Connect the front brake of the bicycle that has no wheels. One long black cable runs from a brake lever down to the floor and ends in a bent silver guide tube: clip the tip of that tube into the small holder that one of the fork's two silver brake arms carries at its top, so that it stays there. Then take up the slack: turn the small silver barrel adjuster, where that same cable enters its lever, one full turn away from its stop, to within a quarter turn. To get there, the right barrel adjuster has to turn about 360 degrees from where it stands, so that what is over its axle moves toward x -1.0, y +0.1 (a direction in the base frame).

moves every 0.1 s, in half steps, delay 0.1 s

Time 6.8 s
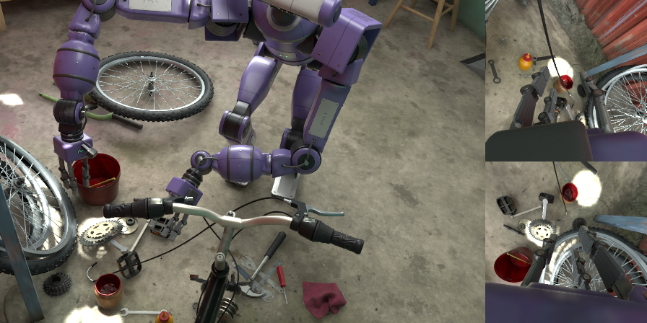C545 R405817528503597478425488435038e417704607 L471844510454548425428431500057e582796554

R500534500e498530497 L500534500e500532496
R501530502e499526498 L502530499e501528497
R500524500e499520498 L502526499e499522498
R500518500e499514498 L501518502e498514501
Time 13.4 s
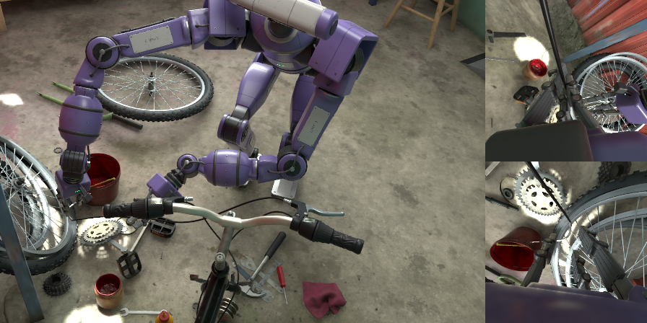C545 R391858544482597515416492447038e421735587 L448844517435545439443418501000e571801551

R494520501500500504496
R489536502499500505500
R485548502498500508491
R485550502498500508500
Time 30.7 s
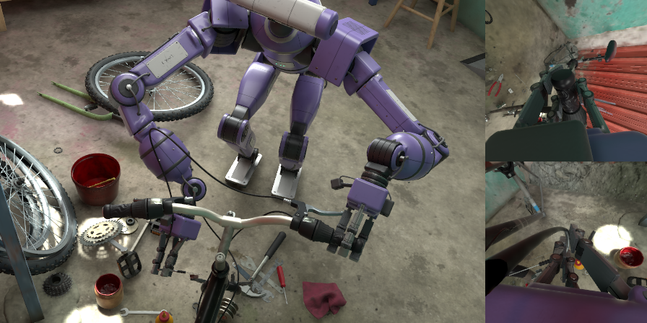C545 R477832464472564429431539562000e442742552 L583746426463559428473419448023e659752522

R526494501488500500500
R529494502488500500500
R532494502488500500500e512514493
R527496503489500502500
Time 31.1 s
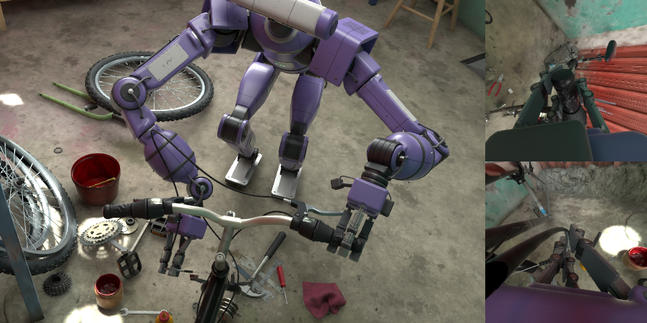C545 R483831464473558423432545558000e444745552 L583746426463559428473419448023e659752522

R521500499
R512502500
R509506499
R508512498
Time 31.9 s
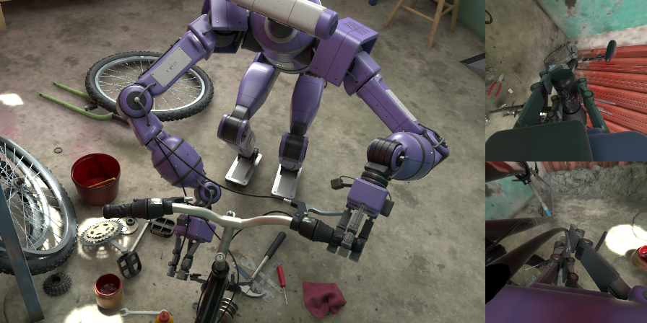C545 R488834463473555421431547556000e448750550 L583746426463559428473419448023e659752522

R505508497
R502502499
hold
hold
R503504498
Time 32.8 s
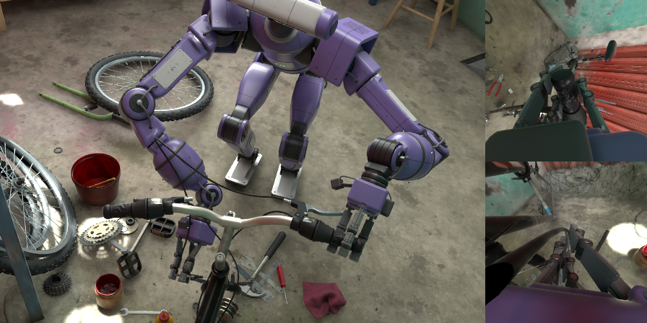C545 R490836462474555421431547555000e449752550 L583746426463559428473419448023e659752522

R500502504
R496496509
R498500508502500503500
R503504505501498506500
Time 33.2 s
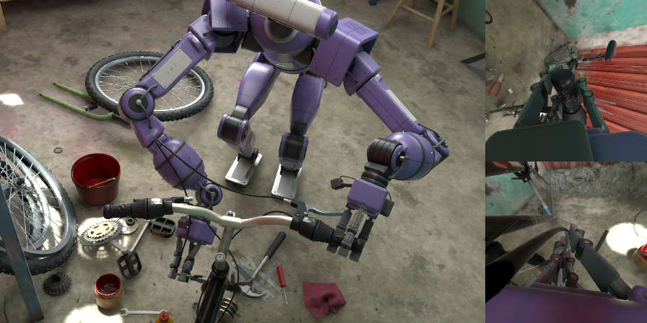C545 R489836463474555421431547556000e449752550 L583746426463559428473419448023e659752522

R504510507502498508500
R505514509502498508500 L499498503
R509516511504496507500
R510520513505496509500
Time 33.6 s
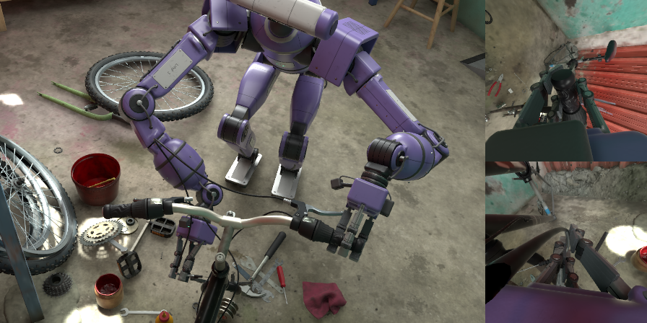C545 R489836463473554420429545555000e450752550 L583746426463559428473419448023e659752522

hold
hold
R511524514506496506500
R512526516507496508500
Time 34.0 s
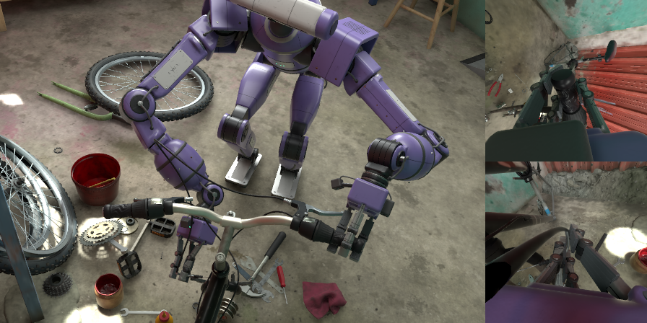C545 R489836463472553420428544554000e450753549 L583747426463559428473419448023e659752522

R513530518506496510500
R514532520506494510500
R515532521508494509500
Re512506493
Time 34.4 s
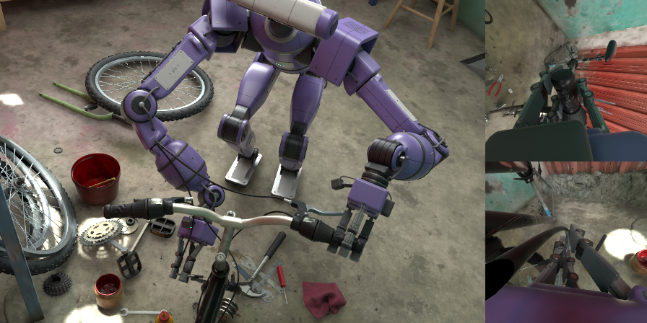C545 R490836463471552419427542553001e451753549 L583747426463559428473419448023e659752522

hold
hold
hold
R511526519508496505500
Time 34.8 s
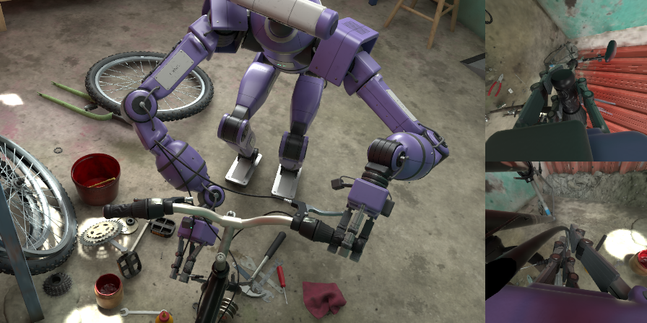C545 R490836463472552419427542553001e451753548 L583747426463559428473419448023e659752522

R507522517507498500500
R505516513506500499500
R503510510506500499500
R501504509504498500500
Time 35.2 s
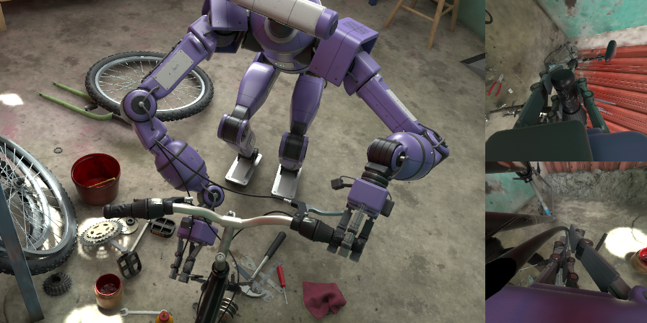C545 R490837463472553420429544554001e451753549 L583747426463559428473419448023e659752522

R499500505503500498500
R495494503502502499500
R496490500502502499500
R493490500
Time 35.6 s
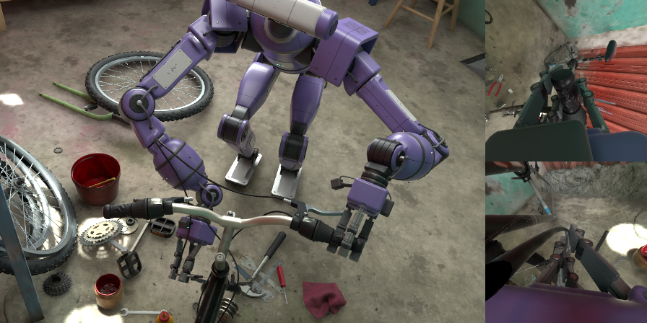C545 R489836463474555421431547555000e449752550 L583746426463559428473419448023e659752522

hold
R495488499
hold
R500498500501500502500
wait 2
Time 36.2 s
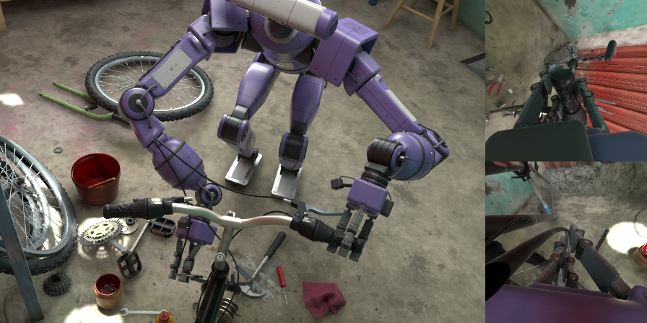C545 R489836463474556421432547556000e449752550 L583746426463559428473419448023e659752522

R498498501501502502500
R500498500500500500520
R500498500
hold
hold
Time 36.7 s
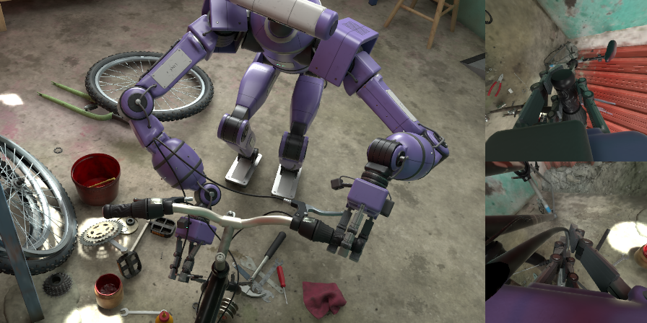C545 R489837463475556421432548555000e449752550 L583746426463559428473419448023e659752522

hold
L499498503
hold
R500494504499502503500
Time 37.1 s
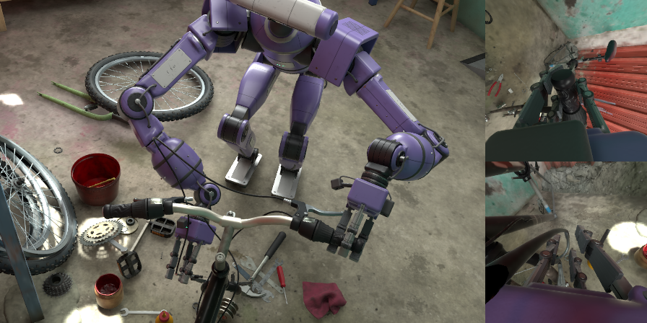C545 R489836463475556421432548555026e448752550 L583747426463559428473419448023e659752522

R500484512499502503504
R504478523499502503500
R510474533
R507486543
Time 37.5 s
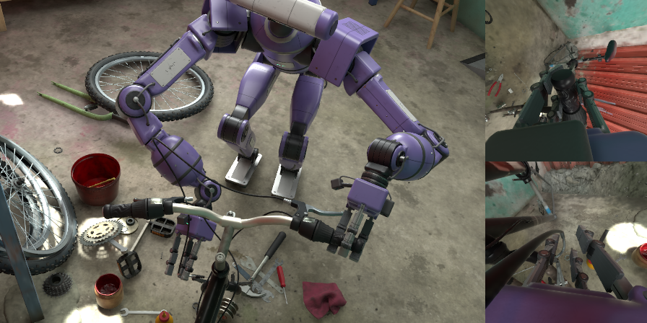C545 R489834466475555421432548555030e447751551 L583747426463559428473419448023e659752522

R496504549 L499498503500502500526
R484530556e489514521
R471554561499502503503
R465564563499500503503
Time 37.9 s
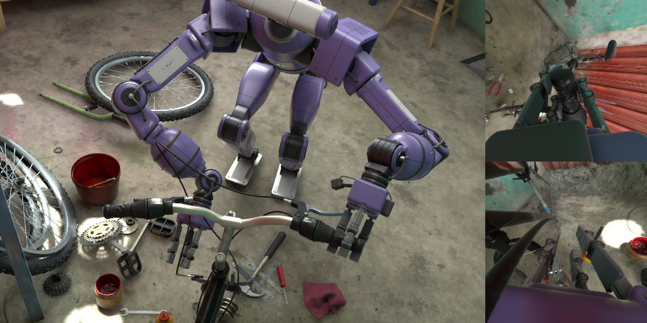C545 R489833474475555421432548555030e443751556 L583747426463559428473419448025e659752522

R459568564499500503503
R450552565 L502498503
R439534566e471502545 L506492510
R428516566e461482548 L513482522
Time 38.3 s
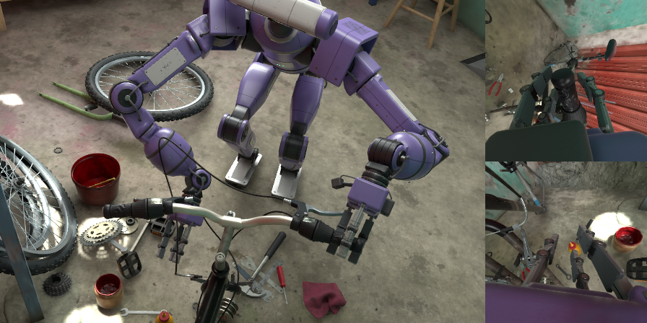C545 R481846487474556421431547555033e439756565 L583746427462559428472419448055e659752522

R424504564 L518472534
R421496563 L519466540
R420496566 L523464542
R419496564e464462556 L523466542
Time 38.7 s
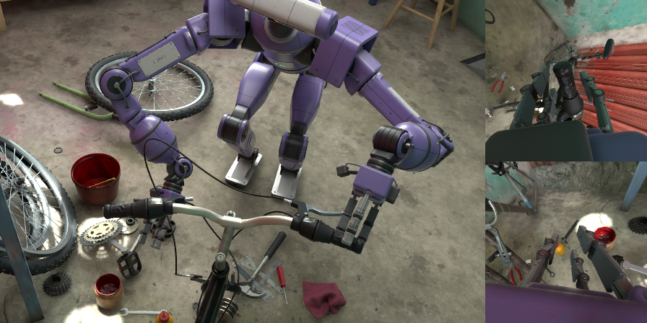C545 R463849503474555421431547555033e430751577 L586741434462558428472419449058e663750525

R419496564e467458554 L521470539
R421496563e473464553 L514478527
R419498564e476464554 L509484515
R424496559e480464549 L504492507
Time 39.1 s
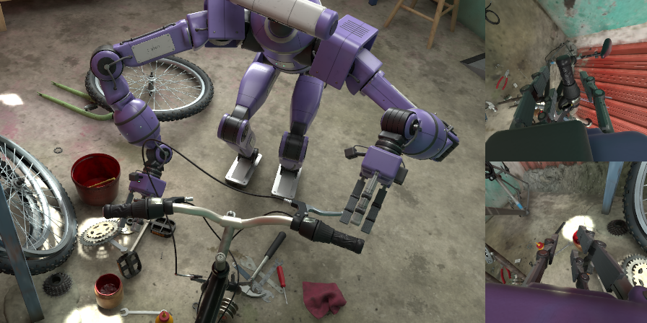C545 R445848518474555421431547555033e422743589 L591734442462558428472419449058e667748529

R430496558
R448498542
R466500525 L500502500
R485498509
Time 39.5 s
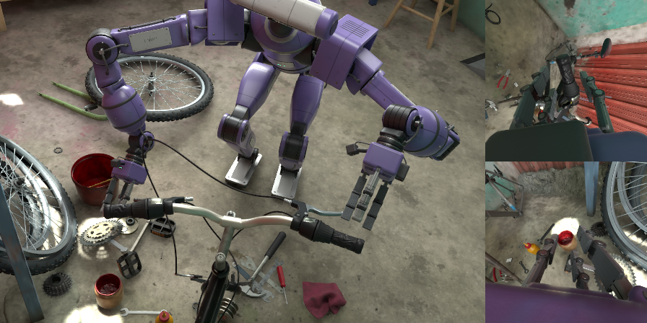C545 R430847529474555421431547555033e419736599 L591733443462558428472419449058e668748529

R496500505 L500500500
hold
hold
hold
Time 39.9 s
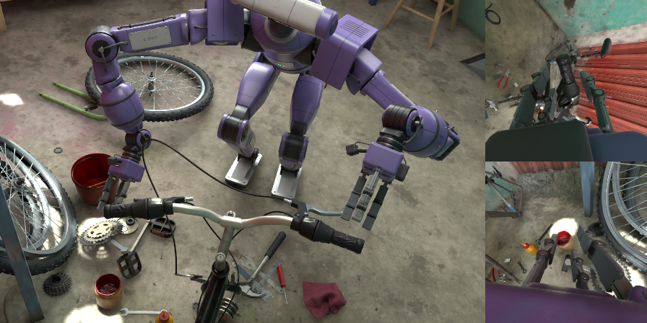C545 R428847531474555421431547555033e418736600 L591733443462558428472419448058e667748529

hold
hold
R501500497
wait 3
R500498500
R501492502e500492500 L500492500e499494498
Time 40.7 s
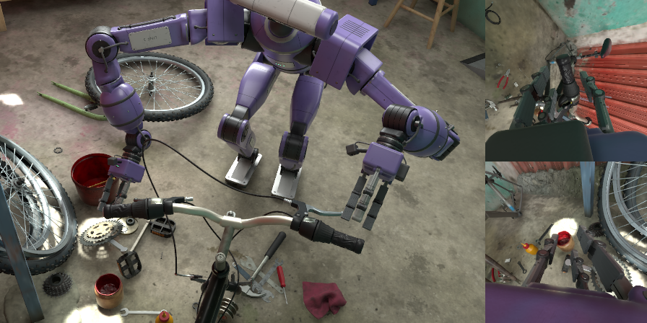C545 R428847530474555421431547555033e418736600 L591733443462559428472419448058e668748529

R501480502e498480501 L501480502e498486497
R500466500e499470505 L501466502e497474495
R499454498e498458513 L501454502e496464493
R499450498e500456512 L501450502e497458495
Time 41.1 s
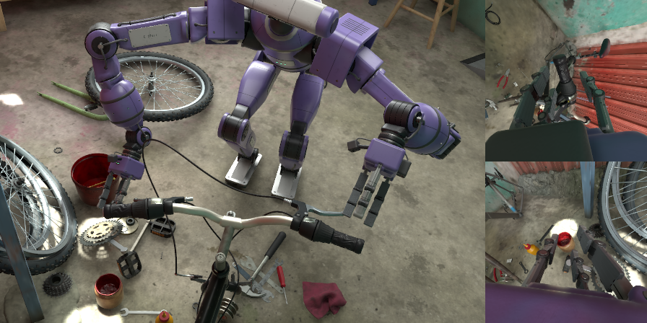C545 R429843531474555421431547555033e418732600 L591729443462559428472419448058e667745528

R499456498e501460509 L501454502e499460498
R499460498e502462508 L500458500e497462499
R500458500e502460508 L500458500e497462502
R500456500e504458507 L500456500e498458504
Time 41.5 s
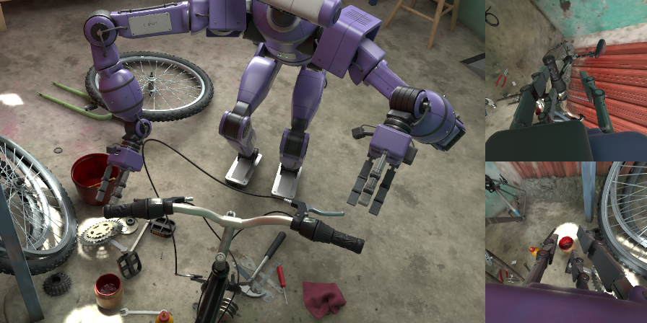C545 R429834530474555421431547555033e418722603 L591720443462559428472419448058e667736527

R500454500e504456507 L500454500498500501500e499456505
R499458498e505460504 L500458500e499458505
R499462498498500501500e505464504 L501460502e498462504
R500466500e506466503 L500466500e496464505
